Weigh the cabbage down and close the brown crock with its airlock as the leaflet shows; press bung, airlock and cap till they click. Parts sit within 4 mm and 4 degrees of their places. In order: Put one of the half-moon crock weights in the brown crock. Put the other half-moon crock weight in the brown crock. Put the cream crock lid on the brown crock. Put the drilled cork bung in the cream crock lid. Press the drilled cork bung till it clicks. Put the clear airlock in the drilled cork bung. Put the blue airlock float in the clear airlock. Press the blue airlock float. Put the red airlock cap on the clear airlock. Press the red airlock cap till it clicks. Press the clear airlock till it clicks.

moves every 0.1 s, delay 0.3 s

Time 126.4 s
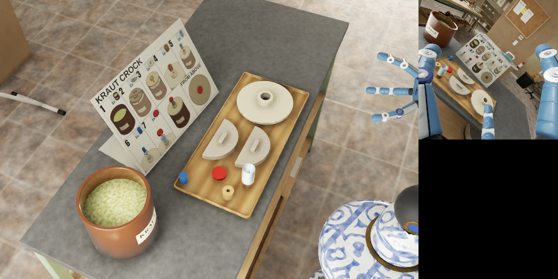C553 R600708443402507516515483597142t500418647i571541647m429541647e659662363

hold
R500499500t500506500i495497500m505497500
R500498500t500512500i490494500m510494500
Rt500511500i490494500m510494500
Rt500509499i491495499m509495499
Rt500506500i491495500m509495500
Rt500505500i490495500m510495500
Rt500506500i490494500m510494500
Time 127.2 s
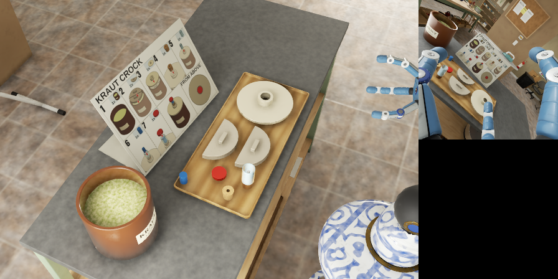C553 R600708443402507516515483597124t500430647i561535647m439535647e658662363

Rt500507500i490494500m510494500
R499500500500500499500t500508500i490494500m510494500
R496503499502499496500t500508500i490494500m510494500
R492507498504497491500t500508500i490494500m510494500
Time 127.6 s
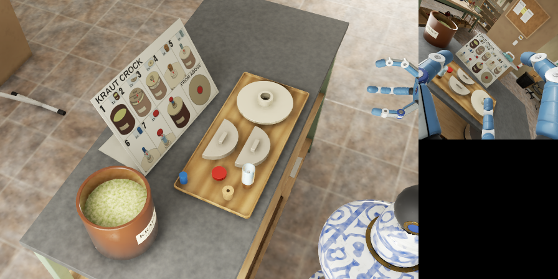C553 R600708443402507516515483597102t500437647i549529647m451529647e658662363

R489512497507496485500t500508500i490494500m510494500e489495497
R487518496509494479500t500509500i489494500m511494500e485493495
R487523497512493474500t500510500i489494500m511494500
R488527499514491470500t500512500i489494500m511494500
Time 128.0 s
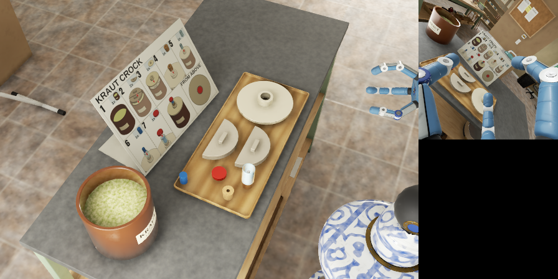C553 R598709443402513515512479597081t500446647i539523647m461523647e656661363

R490529502516489467500t500512500i495497500m505497500e472489499
R494530506518487464500t500512500i496497500m504497500e468488501
R497529510519485464500t500512500e467489503
R499526513520483465500t500506498i490494496m510494496e469491504
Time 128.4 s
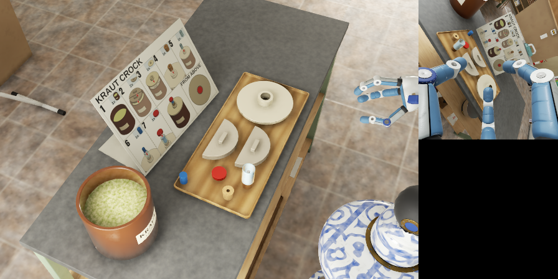C553 R593722442415551509486461591051t500459647i526515647m474515647e645656361

R498523517520481466500t500501500i499500500m501500500e470493506
R496518520519480469500t500502500e472494508
R494514521518479473500e475495509
R491511520516479476500e478496509
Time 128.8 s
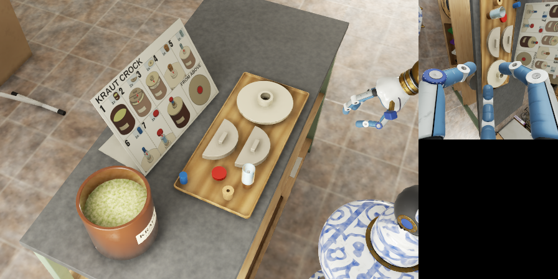C553 R593735447449585512443456570033t500472646i520511645m480511645e632652364

R489508518514481480500e482497509
R488505515512483485500e486498507
R488503512509486489500e489499506
R490503508507490492500e493499504
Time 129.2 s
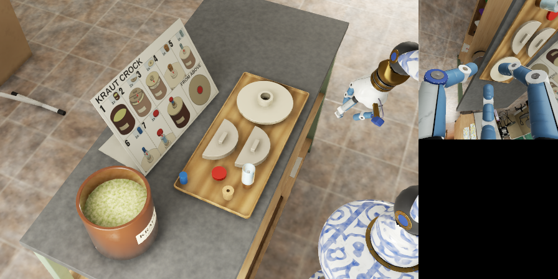C553 R591741456479595523412471537037t500473646i523513647m477513647e622651369

R494502504504494496500e496500502
R498500501
hold
R500500500500500500500
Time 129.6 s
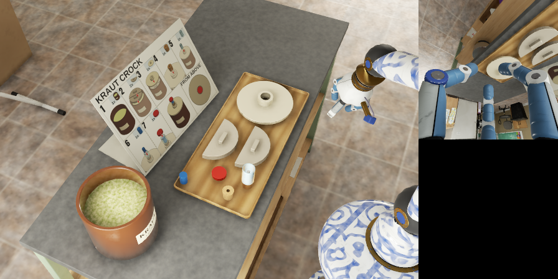C553 R587742461488594531403482518037t500473646i523513647m477513647e619650371

hold
hold
B503503508
B509510523
B515518539
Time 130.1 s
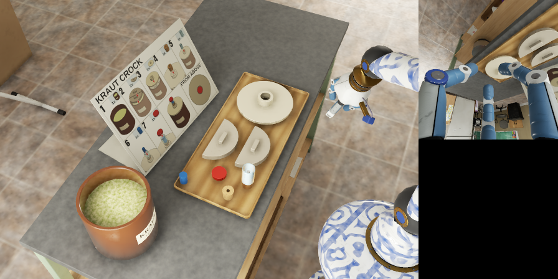C553 R586742461489594532403483515037t500473646i523513647m477513647e619650371

B520524553
B523528562
B525530567
B525531567
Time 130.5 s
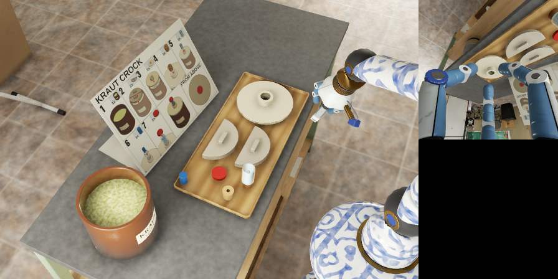C553 R572743457486594531402483507037t500473646i523513647m477513647e613650370

B523528561
B519523550
B513516535
B507508519
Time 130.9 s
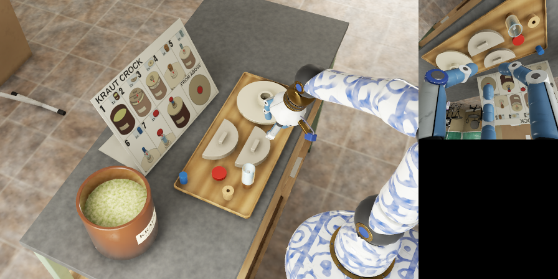C553 R535743441480594527402483486037t500473646i523513647m477513647e592650364

hold
hold
hold
hold
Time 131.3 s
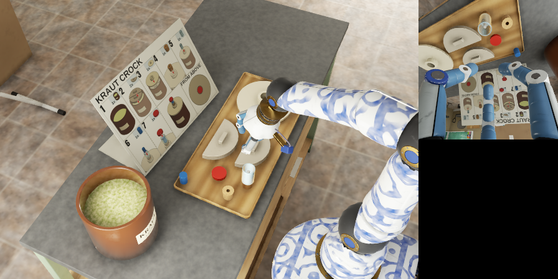C553 R525742434478594526404483480037t500473646i523513647m477513647e587650361

hold
R501502503499503501500
R501506505497508502500
R502510509495515503500
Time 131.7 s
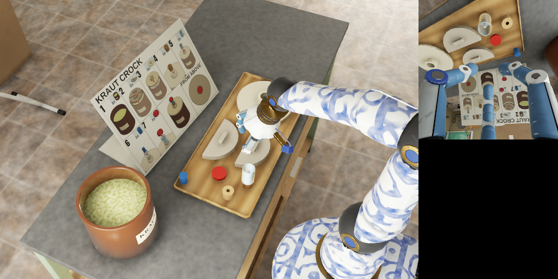C553 R525742434478594526404483480037t500473646i523513647m477513647e587650361

R503512512494522504500
R504514513493527505500
R504514512492529505500
R504513511492529505500
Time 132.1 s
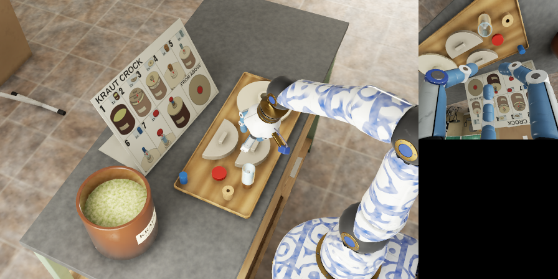C553 R526746438479595524402478502037t500473646i523513647m477513647e584650365

R503512511492530505500
R503512511493530505500
R503511511494530505500
R503511510494530505500
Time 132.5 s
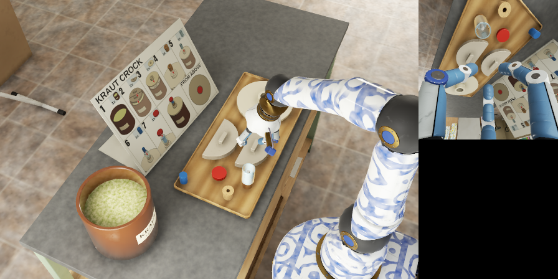C553 R528752442482596521415474545037t500473646i523513647m477513647e579650372

R503511509494531505500
R502510509494530505500
R502510508495530505500
R503510508495530505500
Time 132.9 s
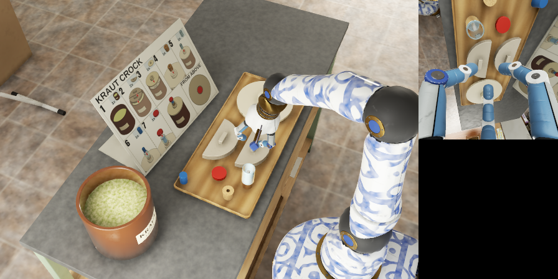C553 R529757447484597520445475580037t500473646i523513647m477513647e576651377

R503510508495531505500
R503510508495531505500
R502509508495530505500
R502510508495530505500
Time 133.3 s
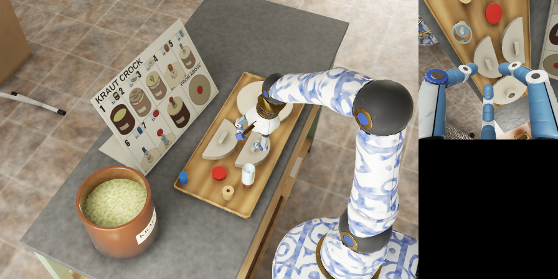C553 R530762450486597519488479597037t500473646i523513647m477513647e572652382

R502510509495531505500
R502510508494531504500
R502510508494531504500
R503511508495530503500
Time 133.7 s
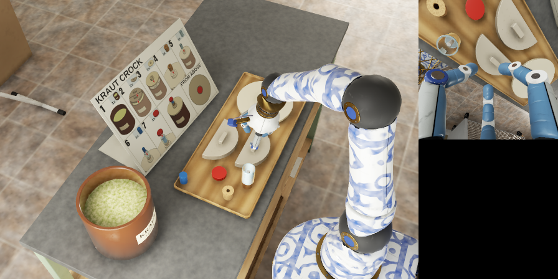C553 R531766454488598518533487593037t500473646i523513647m477513647e569654386

R503511508495530503500
R502510508495530503500
R502511508494531502500
R502512508494531501500
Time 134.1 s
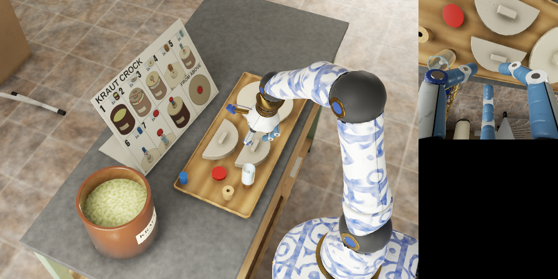C553 R533770457491598515572496570037t500473646i523513647m477513647e564656391

R502512509494530501500
R502512509494530500500
R502513509495530499500
R502515509495531499500
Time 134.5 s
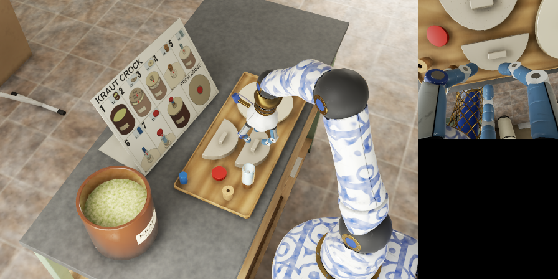C553 R534775460494599510595503530037t500473646i523513647m477513647e558660396

R502516509495531499500
R503517509496529498500
R503517508497525498500
R502514506498518499500
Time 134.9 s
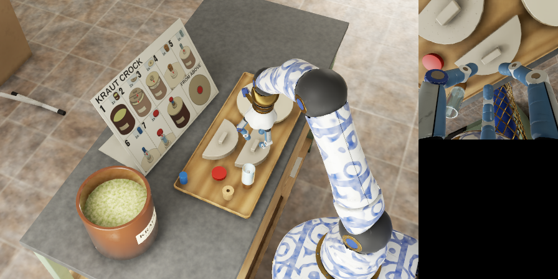C553 R535781464498600504600502490037t500473646i523513647m477513647e552664400

R501509504499512499500e496507508
R500504501e500503504
R500501500500502500500e500500501
hold
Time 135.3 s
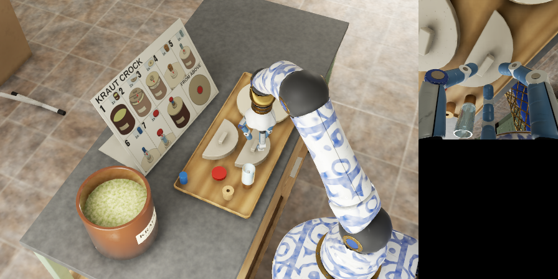C553 R536788467501600500590499457037t500473646i523513647m477513647e545671407

hold
R500503499500499500500
R500506499
R500510499
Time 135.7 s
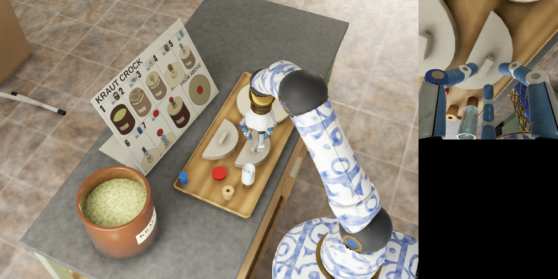C553 R536788467501600500589499455037t500473646i523513647m477513647e545671407

R500513499t500502500i497498500m503498500
R500512499t500505500i495497500m505497500
R500508499500499501500
R500504500t500505500i495497500m505497500
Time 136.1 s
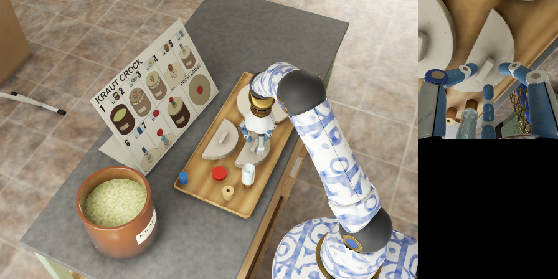C553 R536792466502600499590498456036t500474646i522513647m478513647e544673409

R501501500500500500500t500505500i495497500m505497500
R500500500t500505500i495497500m505497500
Rt500499500i495497500m505497500
Ri495497500m505497500
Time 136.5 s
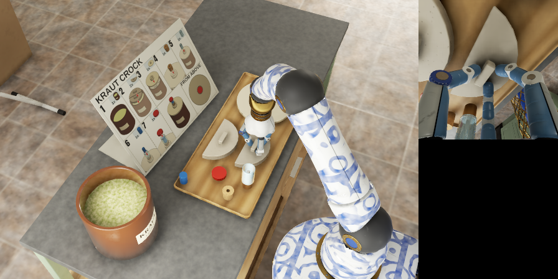C553 R536794466501600499590499457024t500479647i517510647m483510647e544674410

Ri494496499m501499499
Ri494496499
Ri494496499
Ri494496499
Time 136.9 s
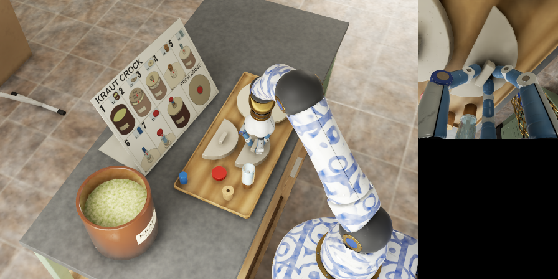C553 R536794466501600499590499457017t500478647i512507647m488507647e544674410

Ri494496499
Rt500508497i490493494m508495496
Rt500522489i475484479m525486483
Rt500533479i464477460m536479466
Rt500535476i465476458m534479465
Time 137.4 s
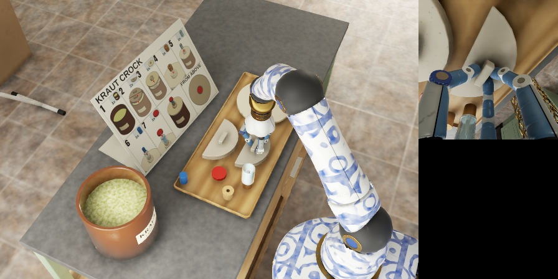C553 R536794466501600500590499456016t500478647i508506648m487508646e544674410

Rm534479464
Rt500534477m533479465
R500498499
hold
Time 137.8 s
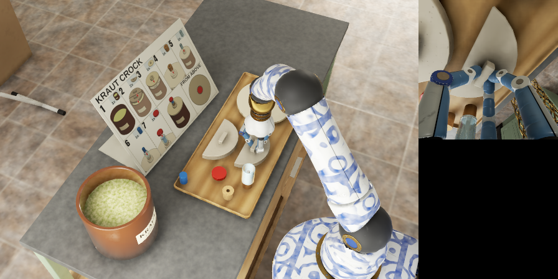C553 R536795466501600499590499457006t500481645i503505645m494506643e544674410

hold
hold
R500491500
R499483500500499500500
R497473499500495500500
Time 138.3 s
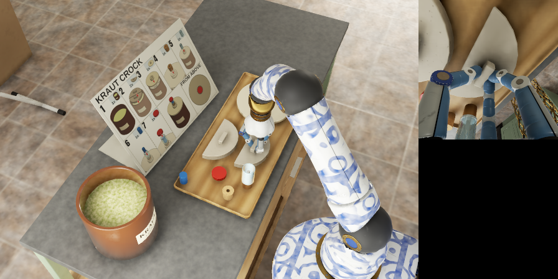C553 R536794466501600499590499457006t500481645i503505645m494506643e544674410

R492464497500490500500
R483460492501484501500
R475461487501478501500
R471465484500475500500
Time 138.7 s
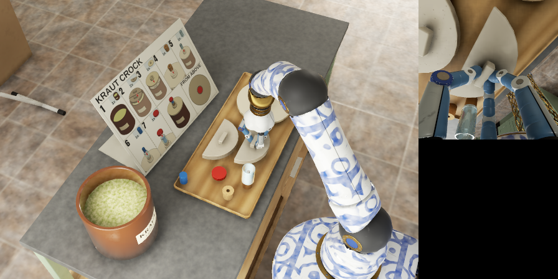C553 R534784465501600499593499463006t500481645i503505645m494506643e546669405

R470469483500475500500
R470473483500474500500
R471477483500474500500
R472480484500474501500
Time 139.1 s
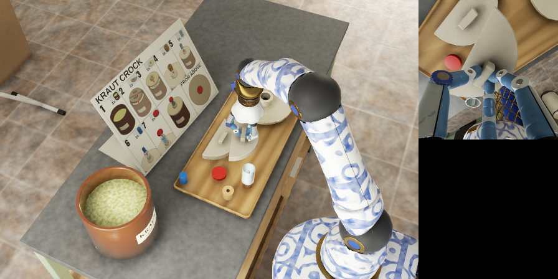C553 R522770460501600501600499497006t500481645i503505645m494506643e549663396

R473481483500474501500
R474482484500475501500
R474483483500474500500
R473484484500474501500
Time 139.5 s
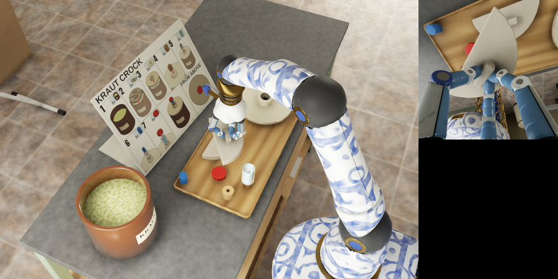C553 R510761453500600501594500535006t500481645i503505645m494506643e550661392

R474485484501474501500
R476486484501475501500
R475486484500475501500
R475487484500474500500i465476459
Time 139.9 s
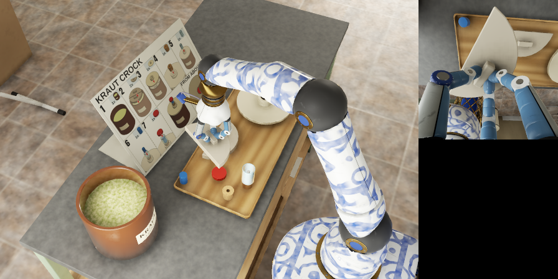C553 R499755446499600502573499568006t500481645i503505645m494506643e549661389

R475488485501474500500
R475489484501474501500
R474489483500475501500
R474489483500475500500
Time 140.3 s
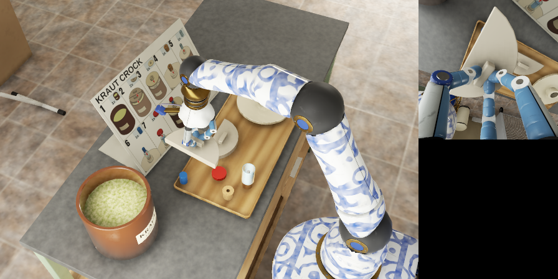C553 R488750440499600502542499591006t500481645i503505645m493505643e547661388

R474490483500474500500
R474490483501474501500
R473491483501474501500
R473491482501474501500
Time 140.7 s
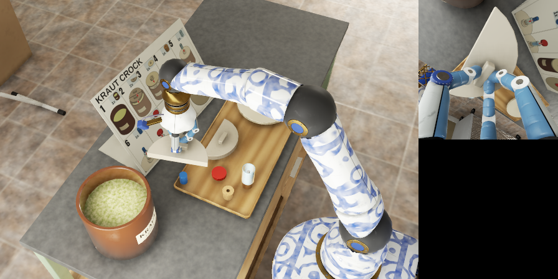C553 R476746433498600502506498600006t500481645i503505645m493505643e544663388

R472493481500474501500
R471493481500475501500
R470494480501475500500
R468495479501474501500
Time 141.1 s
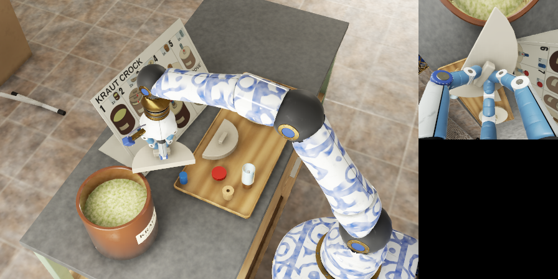C553 R464743425497600502467497594006t500481645i503505645m493505643e538667388

R467496477501474501500
R465498476501475501500
R463500475501475501500
R463504474501477500500
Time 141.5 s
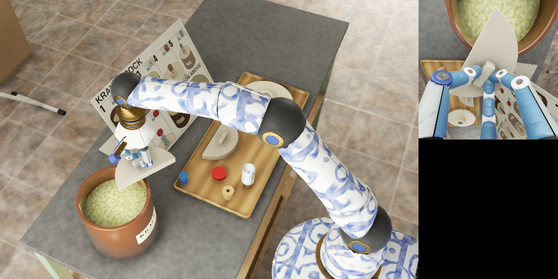C553 R450741417496600502434496575006t500481645i503505645m493505643e530673388

R466506476501480500500
R474506482500486501500
R485504489500493501500
R494500495500497501500
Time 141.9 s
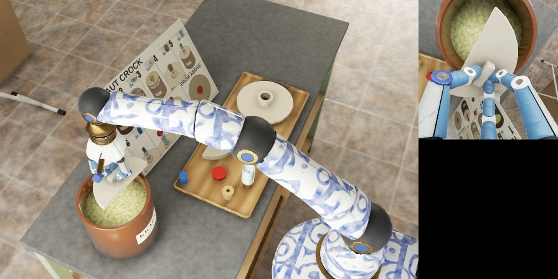C553 R435743406496600502413496549006t500481645i503505645m493505643e516687386

R498498498
hold
hold
hold
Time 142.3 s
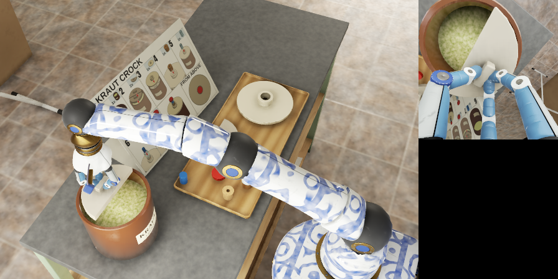C553 R430745403495600501410495543006t500481645i503505645m493505643e512693385

R501498500
hold
R501499500
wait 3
R500501502500498500500
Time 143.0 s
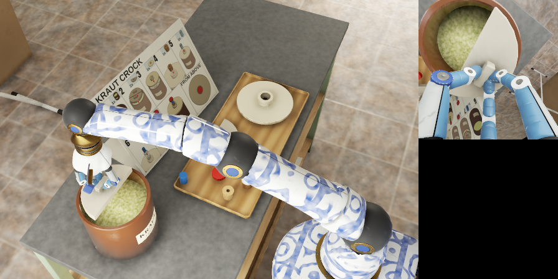C553 R430745403495600501410495543006t500481645i503505645m493505643e512693385

R499504503500497500500
R498509503
R498513502500499500500
R498516501499499499500
R499516501
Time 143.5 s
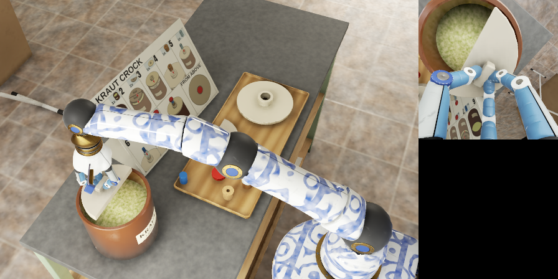C553 R430746404495600501409495541006t500481645i503505645m493505643e512694386

R499516501500500499500
R499515501500500499500
R498513501500500499500
R498511501500500499500
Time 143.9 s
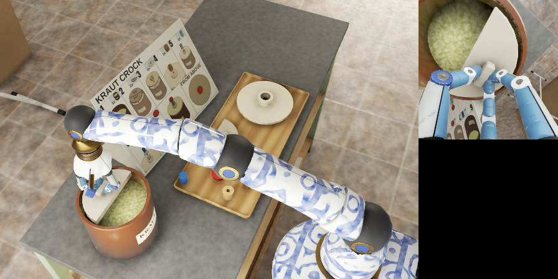C553 R429753405496600500408496539006t500481645i503505645m493505643e511697387

R499508500
R500506500
hold
hold
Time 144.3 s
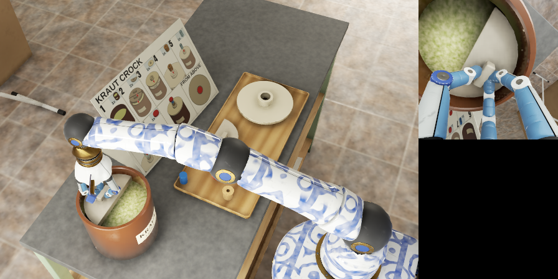C553 R428760405498600500408498540006t500481645i503505645m493505643e509701387

hold
R501500500t500526485i471480471m527483476
R501499500t500510496i489492492m510493493
R500498500t500499500i501500500m500500501
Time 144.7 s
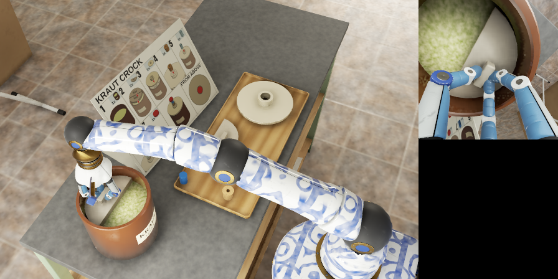C553 R428762405498600500408498539006t500481645i503505645m493505643e509701387

R500498500t500499500i501500500m499500500
R500498500t500499499i501500499m499501499
R500497500t500499499i501500499m498501499
R501497500t500496499i505502499m494503500
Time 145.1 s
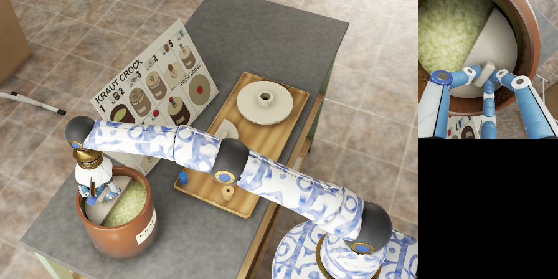C553 R428762405498600500408498540010t500479646i505507646m492506644e509701387

R501496500t500494500i513505500m492504502
R500495500t500495501i517506500m492503502
R500496499t500499501i512504501m494502502
R500498499500500501500t500502501i505501501m496501501
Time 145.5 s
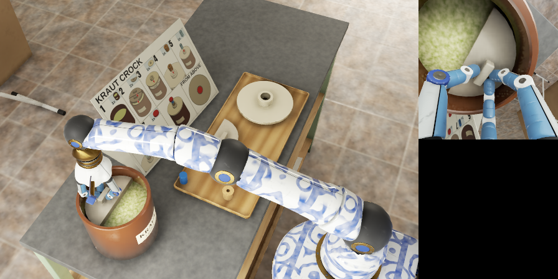C553 R428761405497600500408498539017t500476645i507508645m489508644e509701387

Rt500504500m497501501
Rt500504501
Rt500503500
R500498500
